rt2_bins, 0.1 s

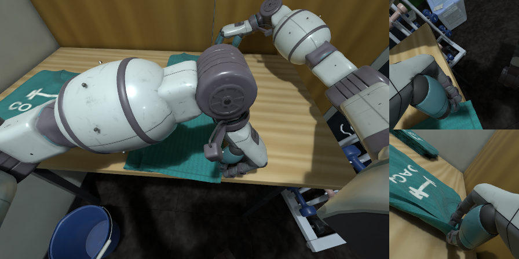R 845 -539 35, 21 22 -95, 58 76 31, 2, tips 22 45 154, 31 70 154, 6 65 156. L 352 -195 34, 17 25 -95, 54 79 31, 0, tips 19 -51 152, 30 -64 155, 6 -59 152. Base. Head -30 52. Camera 244 -38 420, 53 -31 -79, -50 -87 0

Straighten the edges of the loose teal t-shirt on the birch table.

0 126 126 128 129 129 128 255 128 128 128 128 128 128 128 128 128 127 126 128 128 128 128 255 128 128 128 128 128 128 128 128 128 128 128 128 128 128
